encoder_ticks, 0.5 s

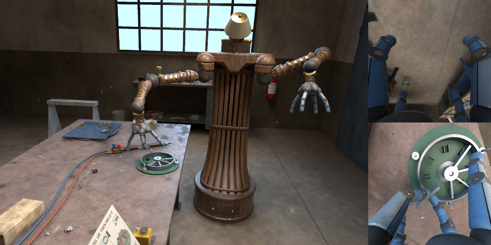R joints 65 87 -104 75 99 -76 -8, 695 -566 870, -4 14 -99, 96 27 0, 1, tips 0 -10 178, 124 0 174, 0 10 178, -115 0 177. L joints 95 116 -84 127 102 -64 -3, 550 479 1163, 32 4 -95, -75 61 -23, 195, tips 0 110 179, 110 0 179, 0 -110 179, -110 0 179. Torso joints 316. Base. Camera 2232 -40 1571, -94 -16 -31, -17 98 3
2793,3034,859,2898,3174,1182,1956,1,0,-10,178,124,0,174,0,10,178,-115,0,177,3133,3370,1089,3493,3203,1318,2015,195,0,110,179,110,0,179,0,-110,179,-110,0,179,316,0,0,2048

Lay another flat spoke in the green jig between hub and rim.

2717,3002,851,2838,3158,1189,1847,0,0,14,160,129,0,171,0,-25,150,-115,0,177,3136,3370,1092,3494,3205,1318,2014,195,0,110,179,110,0,179,0,-110,179,-110,0,179,315,0,0,2048
